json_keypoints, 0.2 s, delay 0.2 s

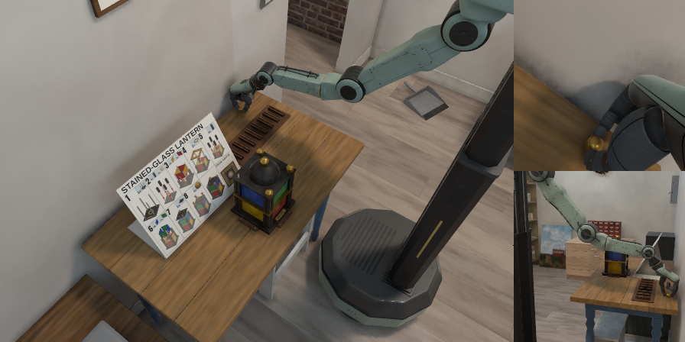R 787 58 22, 0 0 -100, 100 -3 0, 8, tips 19 37 148, 21 76 150, 8 53 79, -13 50 71. Base. Camera -16 1113 1285, 34 -51 -79, -82 -57 1
{"arm": {"points": [787.1, 57.9, 142.4, 772.8, 58.5, 22.5, 800.8, 57.8, 22.4], "thumb": [19.4, 37.1, 148.0], "index": [20.8, 75.6, 149.7], "middle": [8.1, 52.9, 79.2], "ring": [-13.4, 49.8, 70.7]}, "base": [0.0, 0.0, 0.000]}

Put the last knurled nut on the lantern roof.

{"arm": {"points": [761.8, 95.2, 183.9, 751.6, 95.5, 64.0, 771.6, 95.3, 63.9], "thumb": [20.3, 48.5, 145.1], "index": [21.9, 64.5, 146.6], "middle": [8.2, 53.9, 75.5], "ring": [-13.4, 50.7, 68.3]}, "base": [-0.1, 0.0, 0.000]}
